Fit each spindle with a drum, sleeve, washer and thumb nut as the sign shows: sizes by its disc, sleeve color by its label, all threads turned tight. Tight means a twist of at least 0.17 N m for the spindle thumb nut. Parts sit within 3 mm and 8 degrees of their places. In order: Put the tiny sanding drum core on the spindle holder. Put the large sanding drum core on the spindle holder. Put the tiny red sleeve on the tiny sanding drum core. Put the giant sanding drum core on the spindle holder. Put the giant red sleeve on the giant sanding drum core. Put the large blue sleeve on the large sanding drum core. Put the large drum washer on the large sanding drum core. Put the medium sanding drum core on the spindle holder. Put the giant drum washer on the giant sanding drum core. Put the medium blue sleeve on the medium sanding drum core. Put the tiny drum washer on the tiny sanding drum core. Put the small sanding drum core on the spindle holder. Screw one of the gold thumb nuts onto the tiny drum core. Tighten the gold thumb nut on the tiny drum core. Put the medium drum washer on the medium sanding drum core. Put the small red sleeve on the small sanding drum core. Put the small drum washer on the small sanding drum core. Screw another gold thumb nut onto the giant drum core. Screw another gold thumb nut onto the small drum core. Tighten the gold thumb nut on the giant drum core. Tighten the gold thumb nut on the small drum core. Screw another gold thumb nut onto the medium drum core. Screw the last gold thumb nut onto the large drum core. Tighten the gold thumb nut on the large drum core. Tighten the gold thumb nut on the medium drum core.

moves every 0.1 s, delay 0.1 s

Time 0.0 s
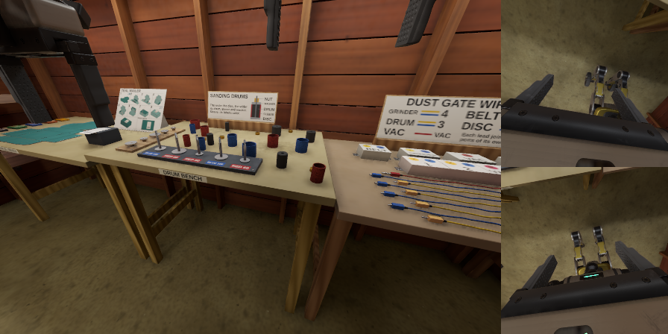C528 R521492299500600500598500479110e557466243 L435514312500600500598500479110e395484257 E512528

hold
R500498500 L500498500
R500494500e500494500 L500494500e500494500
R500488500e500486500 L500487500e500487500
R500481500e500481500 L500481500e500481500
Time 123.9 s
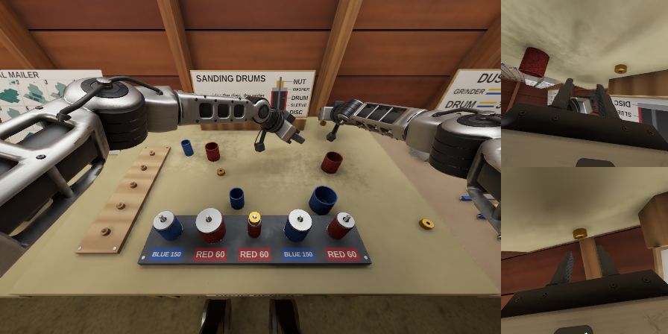C547 R583593413508553584400500509043e586540299 L542588371569562536453501588043e450532307 E500547

L494509536504486494500
L497509522503491496500
L499509510
L501506504501499500500
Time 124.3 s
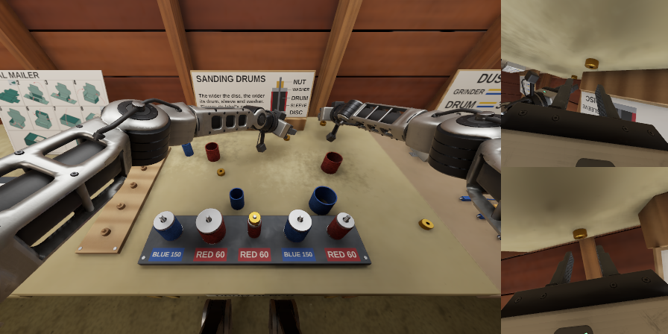C547 R583593413508553584400500509043e586540299 L539592386565554554436501576043e457539306 E500547

L500503502
hold
hold
hold
R500505501 L500505500
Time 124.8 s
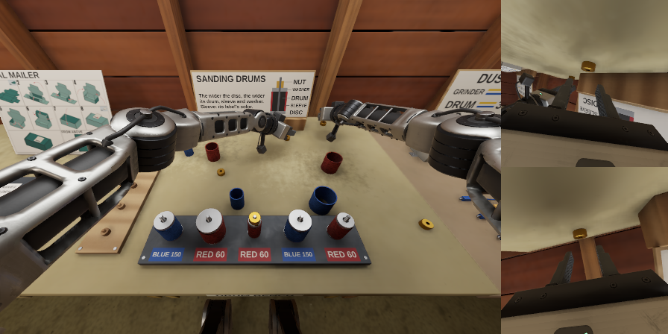C547 R583593413508553584400500509043e586540299 L539593387564553555435500576043e458541305 E500547

R500511501 L500511500
R500516501 L499516499
R501516501 L498516500
R501513500 L499513500
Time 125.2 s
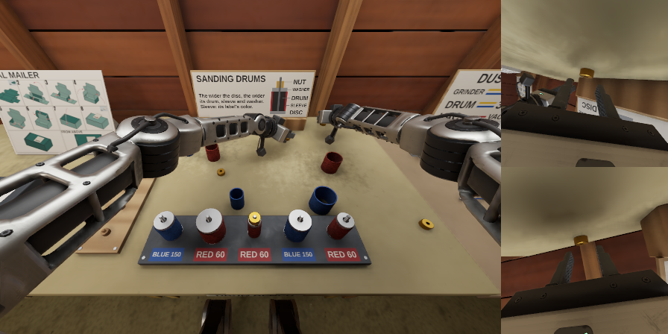C547 R583597414508553584400500509043e584543300 L538597387564553555435500576043e459545304 E500547

R500509500 L500509500
L500504500500499500500
R500502500500500500478 L500502500500499500478
hold
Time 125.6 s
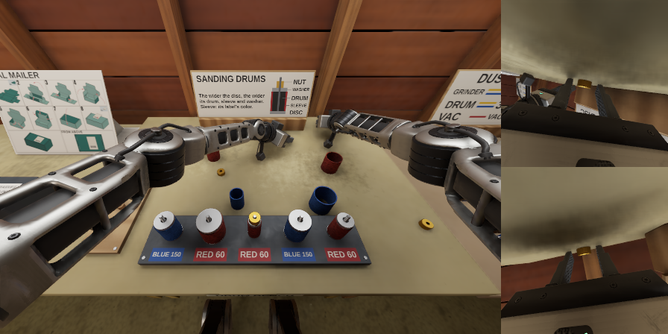C547 R583602414508553584400500509043e581546300 L538602387564553555435500576043e461549303 E500547

hold
hold
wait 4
R499498500500499500500 L499499500500501500500
R499491499500497500500 L497493496500503500500
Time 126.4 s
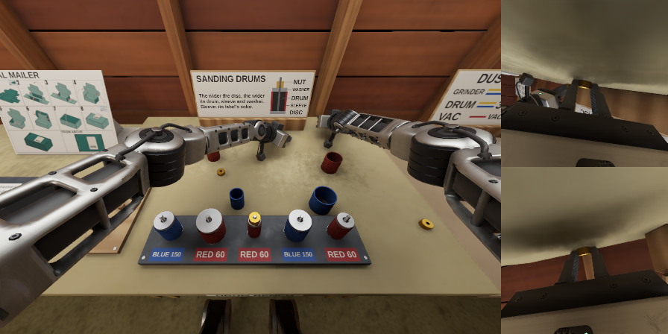C547 R583601414507553584400500508025e581546300 L538601387564553555435500576024e460549303 E500547

R499482496500494500500 L494488489500506500500
R496476486500489500500 L487487476500512500500
R492474474500485500500 L481488463500518500500
R488478461500483500500e550473472 L476486455500522500500
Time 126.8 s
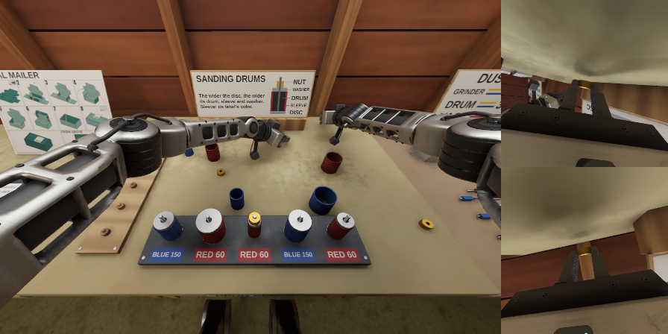C547 R582594410498553585400500497025e590541297 L534598380570553547444500583024e450545306 E500547

R485485450500481500500e547476467 L474484450500525500500e443506492
R485490445500480500500e541477465 L473484448500527499500e450509488
R485491445500480500500e532475468 L473484448500527499500e457508486
R486493454499484501500e520474476 L477487456500522499500e468505488
